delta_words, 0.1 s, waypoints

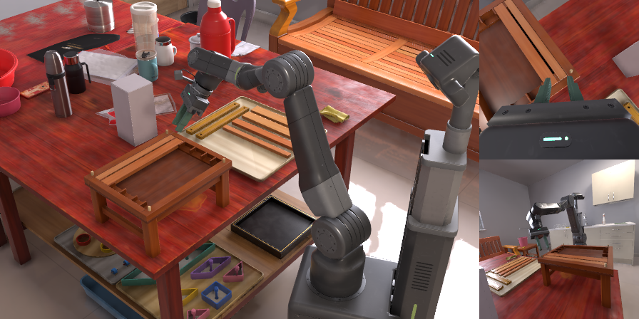R -202 991 1620, -55 81 -18, -31 1 95, 32. Base. Camera 1201, -1 57 82, 100 1 0

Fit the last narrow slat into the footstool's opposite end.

R right 48 down 19 away 47 tipaway 1 cw 13 B500500500
